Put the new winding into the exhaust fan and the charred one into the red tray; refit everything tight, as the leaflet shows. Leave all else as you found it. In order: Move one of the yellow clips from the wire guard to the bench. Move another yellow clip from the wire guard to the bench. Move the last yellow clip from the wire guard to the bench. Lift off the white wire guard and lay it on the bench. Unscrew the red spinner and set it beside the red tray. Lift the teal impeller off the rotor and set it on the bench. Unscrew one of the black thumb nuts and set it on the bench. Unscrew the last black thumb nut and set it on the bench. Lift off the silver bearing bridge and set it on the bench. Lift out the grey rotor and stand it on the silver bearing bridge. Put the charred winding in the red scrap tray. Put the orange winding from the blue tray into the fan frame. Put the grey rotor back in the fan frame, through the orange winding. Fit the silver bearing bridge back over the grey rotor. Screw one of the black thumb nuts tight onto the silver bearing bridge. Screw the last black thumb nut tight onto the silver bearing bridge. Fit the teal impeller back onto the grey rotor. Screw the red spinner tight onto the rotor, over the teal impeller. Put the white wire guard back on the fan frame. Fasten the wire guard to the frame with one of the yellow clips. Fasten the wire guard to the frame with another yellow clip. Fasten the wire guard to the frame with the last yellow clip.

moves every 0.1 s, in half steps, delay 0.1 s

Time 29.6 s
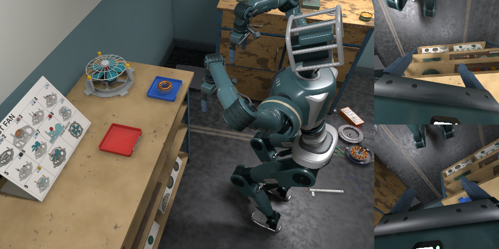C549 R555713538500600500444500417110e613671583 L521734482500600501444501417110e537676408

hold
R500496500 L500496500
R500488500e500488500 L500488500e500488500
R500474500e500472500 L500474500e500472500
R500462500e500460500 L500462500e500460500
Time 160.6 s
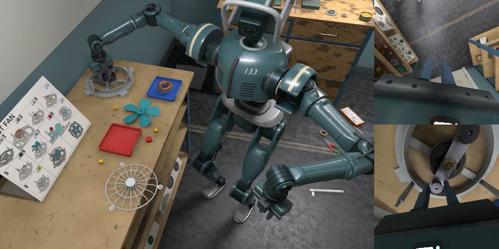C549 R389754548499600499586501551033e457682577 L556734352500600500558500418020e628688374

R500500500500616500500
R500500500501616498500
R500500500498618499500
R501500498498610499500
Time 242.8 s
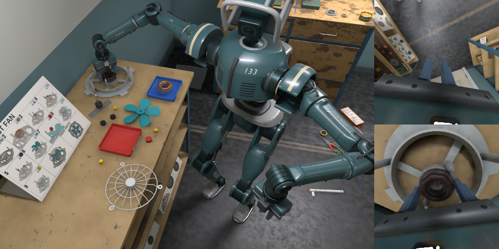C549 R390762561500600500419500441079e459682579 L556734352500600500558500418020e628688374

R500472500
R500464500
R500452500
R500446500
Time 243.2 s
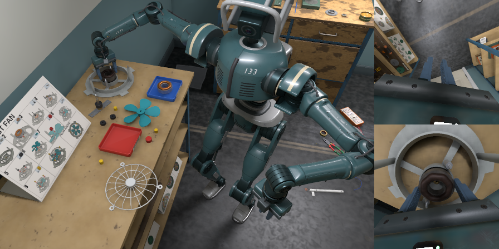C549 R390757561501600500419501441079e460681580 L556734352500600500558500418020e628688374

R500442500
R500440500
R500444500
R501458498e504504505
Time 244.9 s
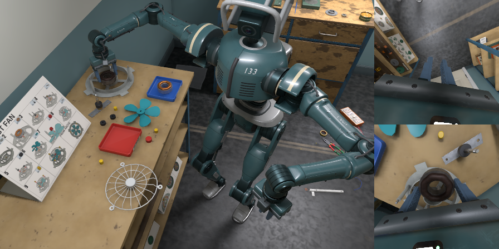C549 R399739532500600500419500441079e459681579 L556734352500600500558500418020e628688374

R529490406
R525494422
R525502422
R525508413
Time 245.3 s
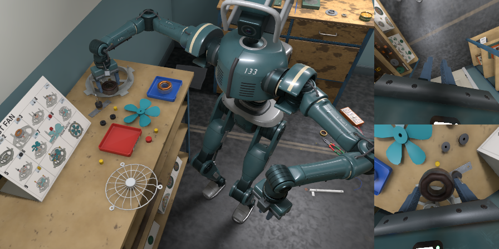C549 R404739513500600500419500441079e452686572 L556734352500600500558500418020e628688374

R528514403
R529518401
R530518404
R529518406
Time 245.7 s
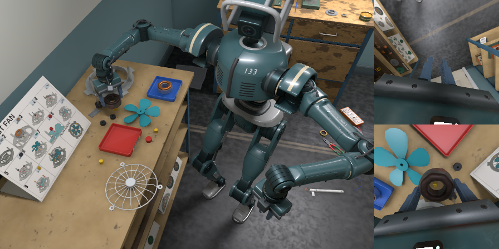C549 R410743493500600500419500441079e445693562 L556734352500600500558500418020e628688374

R527518409498500499500e473526431
R528518408e477524429
R528518403e479526421
R530520400e484528417
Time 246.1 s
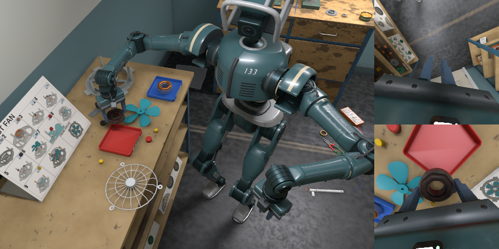C549 R415748474500600500419500441079e439700547 L556734352500600500558500418020e628688374

R526522411e490526422
R522520430e495520437
R512512463e498510467
R505500487e500504488
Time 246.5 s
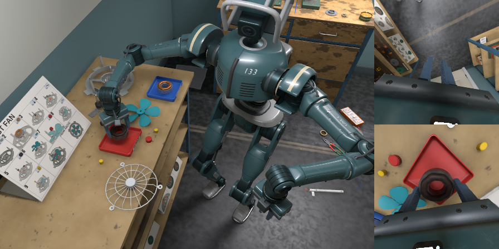C549 R420753457500600500419500441079e437705531 L556734352500600500558500418020e628688374

R500494500e500500500
Re499496502
hold
hold
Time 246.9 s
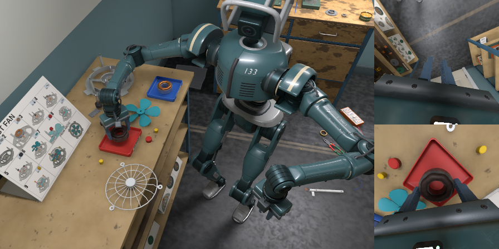C549 R420754456500600499419500441079e437706530 L556734352500600500558500418020e628688374

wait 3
R502492501
hold
hold
R500494500
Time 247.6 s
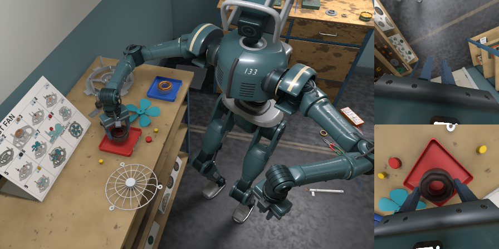C549 R420753457500600499419500441079e437705530 L556734352500600500558500418020e628688374

hold
R498502503
R498514508
R496528511
R499536506
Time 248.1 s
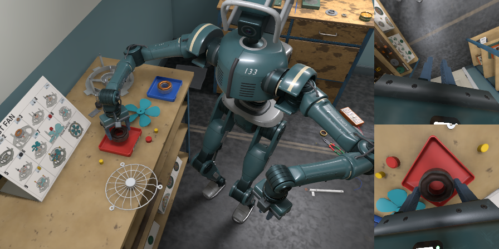C549 R420756457500600499419500441079e437706531 L556734352500600500558500418020e628688374

R499532502
R503520499
R500508500501500503500
hold
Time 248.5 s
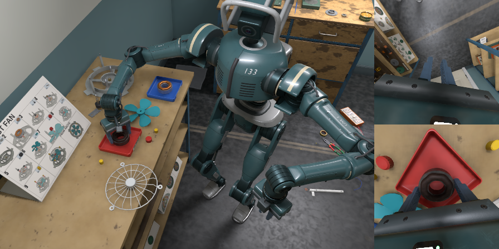C549 R420762458500600499419500441079e438708531 L556734352500600500558500418020e628688374

hold
hold
R500502500500500500510
R500502500500500500508
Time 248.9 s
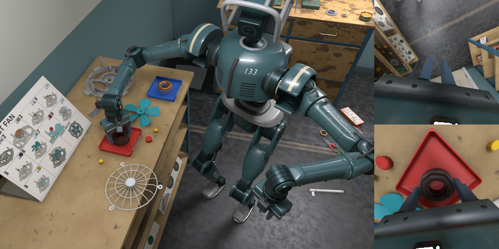C549 R420762458500600500419500441080e438708531 L556734352500600500558500418020e628688374

hold
hold
R502490501
R502466501
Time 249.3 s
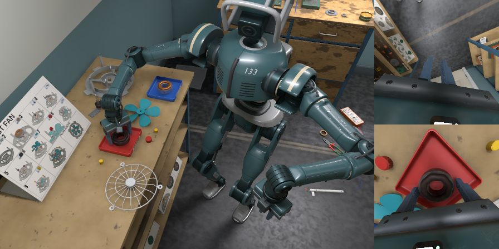C549 R420763458500600500419500441087e438708531 L556734352500600500558500418020e628688374

R500438500
R497416501
R498406499
R500402500
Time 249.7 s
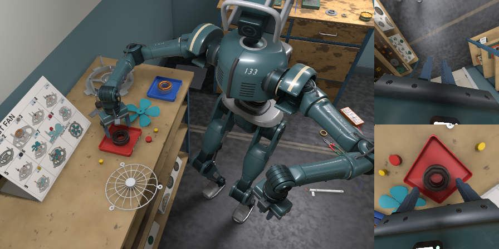C549 R420749458500600499419499441087e437705531 L556734352500600500558500418020e628688374

R500424500
R500460500
hold
hold
